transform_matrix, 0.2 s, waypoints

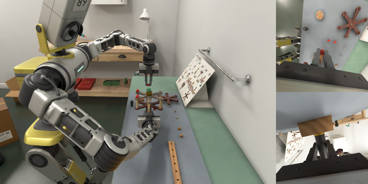R 411 116 844, 0 99 -14, -100 0 0, 29. L 411 270 956, 0 0 -100, 100 0 0, 14. Base. Camera 383 -716 1386, -3 90 -44, 100 4 0
right matrix: -0.001 -1.000 0.000 0.411 -0.144 0.000 0.990 0.116 -0.990 0.001 -0.144 0.844; gripper: 0.029
left matrix: 0.000 1.000 -0.002 0.411 1.000 0.000 0.000 0.270 0.000 -0.002 -1.000 0.956; gripper: 0.014
base: 0.000 0.000 0.000

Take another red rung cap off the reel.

right matrix: 0.000 -1.000 -0.001 0.411 -0.144 -0.001 0.990 0.116 -0.990 0.000 -0.144 0.844; gripper: 0.000
left matrix: -0.001 1.000 -0.001 0.410 1.000 0.001 0.002 0.272 0.002 -0.001 -1.000 0.907; gripper: 0.000
